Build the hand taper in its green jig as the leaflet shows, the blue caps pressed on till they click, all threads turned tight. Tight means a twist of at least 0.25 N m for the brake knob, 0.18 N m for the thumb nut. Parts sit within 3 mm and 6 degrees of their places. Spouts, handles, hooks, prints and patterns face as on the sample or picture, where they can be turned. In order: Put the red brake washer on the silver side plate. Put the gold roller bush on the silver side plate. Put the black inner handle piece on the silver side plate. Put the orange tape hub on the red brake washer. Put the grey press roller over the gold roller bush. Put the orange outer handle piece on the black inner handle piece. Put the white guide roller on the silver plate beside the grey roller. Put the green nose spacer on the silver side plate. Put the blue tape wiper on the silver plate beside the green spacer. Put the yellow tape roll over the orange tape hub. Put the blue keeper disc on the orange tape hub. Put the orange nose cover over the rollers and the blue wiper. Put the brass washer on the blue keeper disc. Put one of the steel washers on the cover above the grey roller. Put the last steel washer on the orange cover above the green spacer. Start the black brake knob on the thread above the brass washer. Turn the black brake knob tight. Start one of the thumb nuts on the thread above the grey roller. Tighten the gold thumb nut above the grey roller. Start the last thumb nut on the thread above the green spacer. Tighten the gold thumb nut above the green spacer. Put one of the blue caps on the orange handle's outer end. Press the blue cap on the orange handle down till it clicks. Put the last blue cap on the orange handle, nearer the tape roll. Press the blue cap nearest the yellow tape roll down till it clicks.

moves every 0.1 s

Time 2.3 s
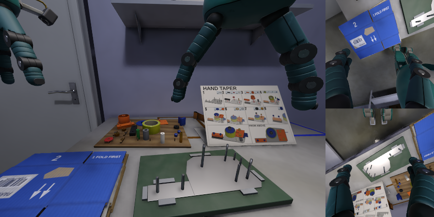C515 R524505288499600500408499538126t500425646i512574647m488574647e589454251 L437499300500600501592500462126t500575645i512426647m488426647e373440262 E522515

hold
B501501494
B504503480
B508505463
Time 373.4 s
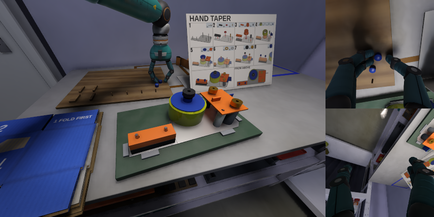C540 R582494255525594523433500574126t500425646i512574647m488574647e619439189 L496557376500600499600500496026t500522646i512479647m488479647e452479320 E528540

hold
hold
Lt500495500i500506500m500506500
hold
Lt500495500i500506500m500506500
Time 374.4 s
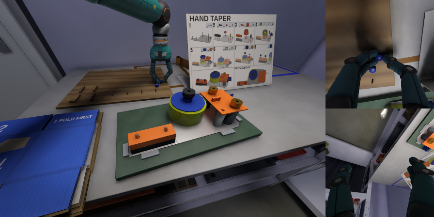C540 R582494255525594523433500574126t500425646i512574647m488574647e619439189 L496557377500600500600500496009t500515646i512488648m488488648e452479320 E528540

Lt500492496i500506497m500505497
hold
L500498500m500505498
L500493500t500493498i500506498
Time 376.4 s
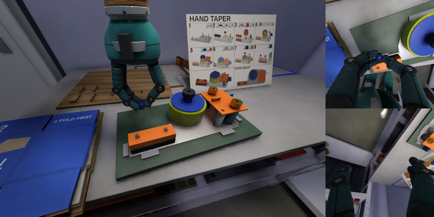C540 R582494255525594523433500574126t500425646i512574647m488574647e619440189 L487537303500600500600500497008t500514646i512488647m488489647e417458320 E528540

L495501460
L497505474
L498509486
L499507495
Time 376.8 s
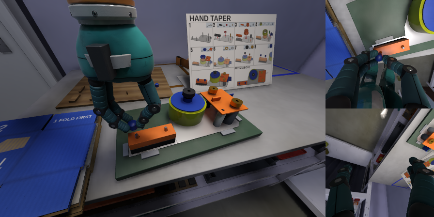C540 R582494255525594523433500574126t500425646i512574647m488574647e619439189 L485538290500600500600500496008t500514646i512488647m488489647e420461321 E528540

hold
hold
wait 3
L501499501
hold
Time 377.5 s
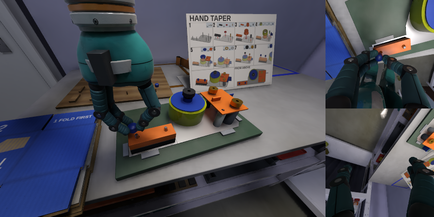C540 R582494255525594523433500574126t500425646i512574647m488574647e619439189 L486539290500600499600500497008t500514646i512488647m488489647e420461321 E528540

hold
hold
L500503499501500500500
L501506499502500499500
L502507499t500493497m500505499
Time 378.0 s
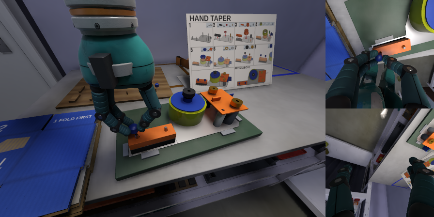C540 R582494255525594523433500574126t500425646i512574647m488574647e619439189 L486540290500600501600500496008t500514646i512488647m488489647e420462321 E528540

L502507498501500499500
L501506499501500499500
L500504500
L500504500
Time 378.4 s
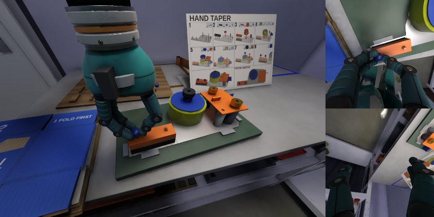C540 R582494255525594523433500574126t500425646i512574647m488574647e619439189 L486542290502600502600498496008t500513645i512488647m488488647e421464321 E528540

L500504500
L500504500
L500504500
L500503500
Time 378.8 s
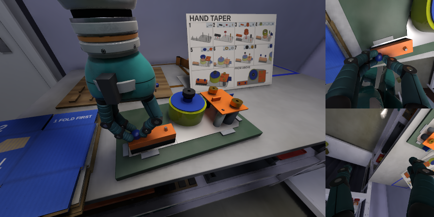C540 R582494255525594523433500574126t500425646i512574647m488574647e619439189 L486544290502600502600498496008t500513645i512488647m488488647e421465321 E528540

hold
hold
Lt500496499i500503499m500503499
Lt500499500i500501500m500500501
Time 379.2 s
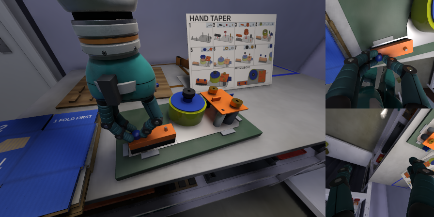C540 R582494255525594523433500574126t500425646i512574647m488574647e619439189 L486544290502600502600498496008t500513645i512488647m488488647e421465321 E528540

Lt500501500i500498500m500498500
Lt500503500i500497500m500497500
Lt500504500i500496500m500496500
Lt500508500i500491500m500491500
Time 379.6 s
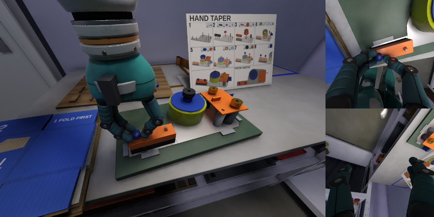C540 R582494255525594523433500574126t500425646i512574647m488574647e619439189 L486544290502600502600498496014t500517646i512485647m488486647e421465321 E528540

Lt500515499i500484499m500484499
Lt500517499i500481499m500481499
Lt500513500i500486500
Lm500493500
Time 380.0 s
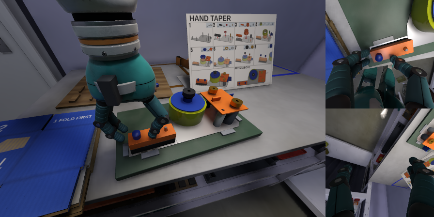C540 R582494255525594523433500574126t500425646i512574647m488574647e619439189 L486544290502600502600498496049t500534645i512467647m488467647e421465321 E528540

hold
hold
L500499500
L500498500
L499494500
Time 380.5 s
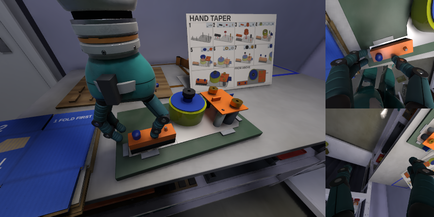C540 R582494255525594523433500574126t500425646i512574647m488574647e619439189 L486544290502600502600498496054t500536646i512465647m488465647e421465321 E528540

L498488500
L491487501
L481492501499500501500
L478497501
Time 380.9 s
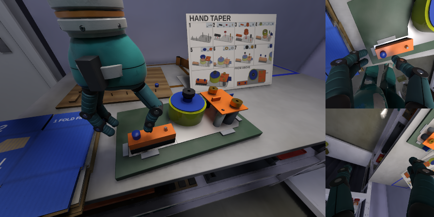C540 R582494255525594523433500574126t500425646i512574647m488574647e619439189 L484540290502600502600499496054t500536646i512465647m488465647e416462320 E528540

L481500501499500501500
L488500501
hold
L499500500
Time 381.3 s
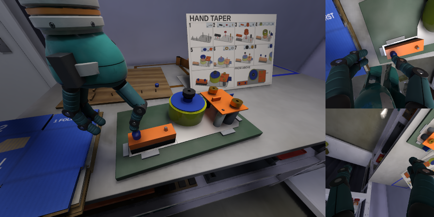C540 R582494255525594523433500574126t500425646i512574647m488574647e619439189 L477539290500600501600500496054t500536646i512465647m488465647e410460318 E528540

Le502496500
hold
hold
hold
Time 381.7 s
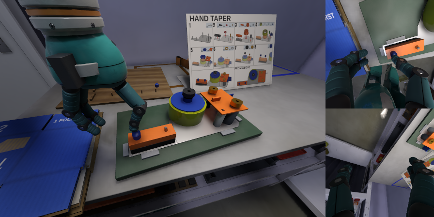C540 R582494255525594523433500574126t500425646i512574647m488574647e619439189 L477540290500600501600500496054t500536646i512465647m488465647e410459318 E528540

L501503500
L501505501
L500505501500500501500
L500505500
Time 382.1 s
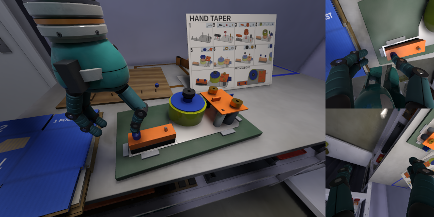C540 R582494255525594523433500574126t500425646i512574647m488574647e619439189 L477541290500600501600500496054t500536646i512465647m488465647e411460318 E528540

L500506500500500501500
L499508500500500502500
L498510500500500503500
L498513500499500504500
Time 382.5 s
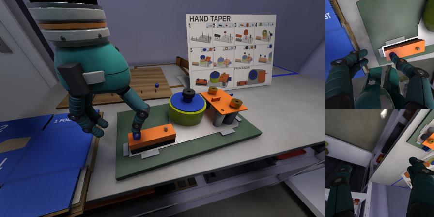C540 R582494255525594523433500574126t500425646i512574647m488574647e619440189 L477542291500600501600500496053t500535644i512465647m488465647e412461319 E528540

L497515501499500505500
L496516500500499506500
L495517500500499506500t500503503
Lt500504503
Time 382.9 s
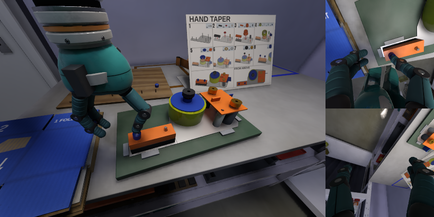C540 R585492250525594523433500574126t500425646i512574647m488574647e622437183 L481539285501600501600499495051t500533643i512465647m488465647e415459313 E528540

Lt500505504
Lt500506504
L495515501
L495512500499499506500t500507505
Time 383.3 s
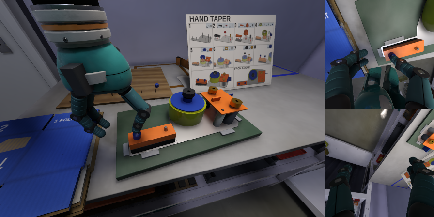C540 R582494255525594523433500574126t500425646i512574647m488574647e619440189 L478542291501600501600499496051t500534644i512465647m488465647e411462319 E528540

L495508500499499505500
L496505500500500504500t500507504
L497502500500500503500
L499498500
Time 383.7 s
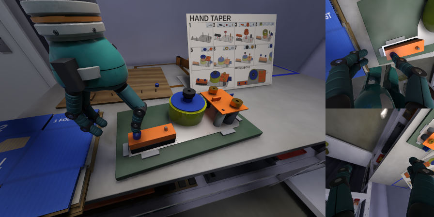C540 R582494255525594523433500574126t500425646i512574647m488574647e619439189 L477541290502600500600498496055t500537648i512465647m488465647e410461318 E528540

L500495500500500502500t500504501
L500496500t500500499
L499498499t500497498
Lt500496498
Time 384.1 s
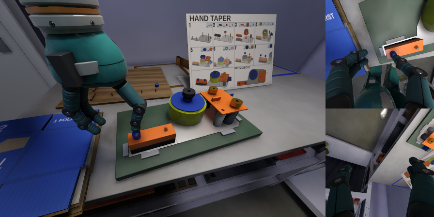C540 R582493255526594523433500574126t500425646i512574647m488574647e619439189 L477539290500600501600500496056t500538647i512465647m488465647e410460318 E528540

Lt500497498
hold
L500504500
L500506501
L500507500
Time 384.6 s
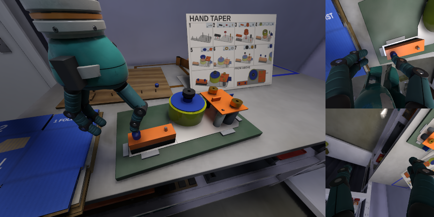C540 R582494255525594523433500574126t500425646i512574647m488574647e619439189 L477540290500600501600500496053t500536646i512465647m488465647e410461318 E528540

L500506500500500501500
L500507500500500502500
L499509500
L498512500500500503500
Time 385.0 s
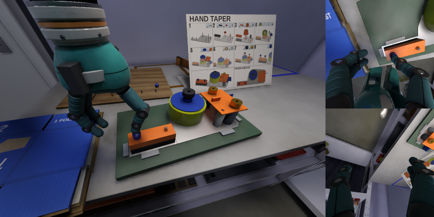C540 R582494255525594523433500574126t500425646i512574647m488574647e619439189 L477542291500600501600500496053t500535645i512465647m488465647e411462318 E528540

L497514501500499505500t500501501
L496517501499499506500t500502502
L496519501
L495519501t500504504
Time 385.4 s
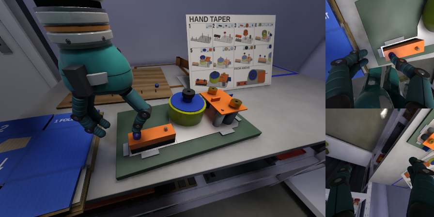C540 R585492249525594523433500574126t500425646i512574647m488574647e622437183 L481540285501600501600499495050t500533643i512465647m488465647e415460313 E528540

L494519501500499507500t500506504
Lt500507505
Lt500508505
L494518501t500509505
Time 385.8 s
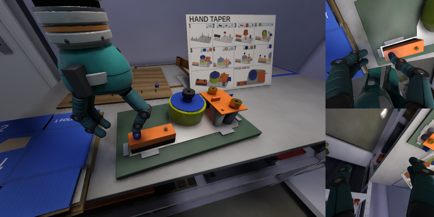C540 R582494255525594523433500574126t500425646i512574647m488574647e619440189 L478542291501600501600499496050t500532643i512465647m488465647e411462319 E528540

L494514501499499507500
L494510501499499505500t500510505
L496506500499500504500t500510505
L497502500500500503500t500509503
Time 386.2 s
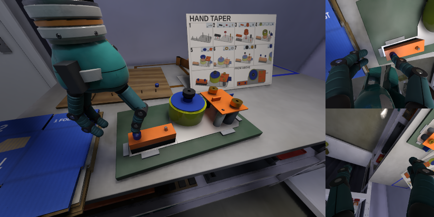C540 R582494255525594523433500574126t500425646i512574647m488574647e619439189 L477541291502600500600498496053t500536647i512465647m488465647e410461318 E528540

L499498500e506495501
L501495500e506493502
L501495500500500502500t500500499
Lt500495498
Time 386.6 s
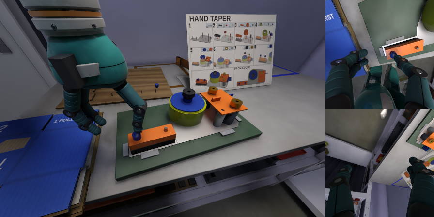C540 R582494255525594523433500574126t500425646i512574647m488574647e619439189 L477540290500600500600500496060t500542648i512465647m488465647e410460318 E528540

Lt500494498
Lt500496498
hold
hold
hold
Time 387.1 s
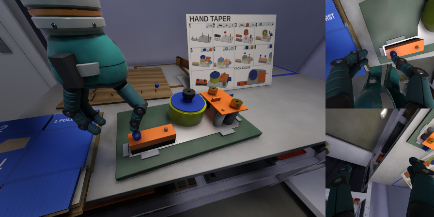C540 R585491249526594523433500574126t500425646i512574647m488574647e622437182 L480537285500600500600500496054t500536646i512465647m488465647e414457312 E528540

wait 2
L500496499t500491500i500509500m500509500
L500490501t500488500i500512500m500512500
L503488513t500488500i500513500m500512500
L506490526t500496499i500504499m500504499
